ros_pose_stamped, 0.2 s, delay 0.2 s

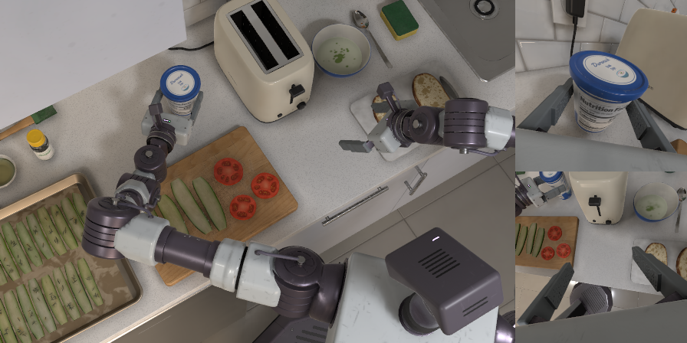R 459 147 232, 25 51 -82, 90 -43 0, 104. L 517 577 65, 97 -1 -22, -1 -100 0, 82. Camera -195 251 1551, 35 6 -93, 25 -97 3
right_pose: {position: {x: 0.4587, y: 0.1475, z: 0.2320}, orientation: {x: -0.807, y: -0.509, z: -0.253, w: 0.157}}
right_gripper: {position: 0.1040}
left_pose: {position: {x: 0.5172, y: 0.5766, z: 0.0650}, orientation: {x: 0.783, y: -0.005, z: 0.623, w: 0.003}}
left_gripper: {position: 0.0823}

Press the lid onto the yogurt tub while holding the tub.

right_pose: {position: {x: 0.4590, y: 0.1477, z: 0.2318}, orientation: {x: -0.807, y: -0.509, z: -0.253, w: 0.158}}
left_pose: {position: {x: 0.5171, y: 0.5760, z: 0.0635}, orientation: {x: 0.783, y: -0.004, z: 0.622, w: 0.003}}
left_gripper: {position: 0.1040}
